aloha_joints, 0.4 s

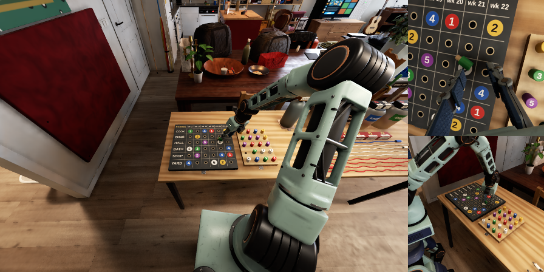R joints 24 45 30 107 -17 23 -21, 558 68 886, 18 24 -95, 56 -82 -10, 42. Torso joints 403. Base. Camera -4 144 1535, 64 8 -77, 12 -99 0
[0.411, 0.784, 0.530, 1.867, -0.305, 0.399, -0.361, 0.31, 0.403, 0.000, 0.000, 0.000]

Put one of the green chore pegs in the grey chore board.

[0.647, 0.912, 0.744, 1.901, -0.369, 0.324, -0.671, 0.31, 0.403, 0.000, 0.000, 0.000]
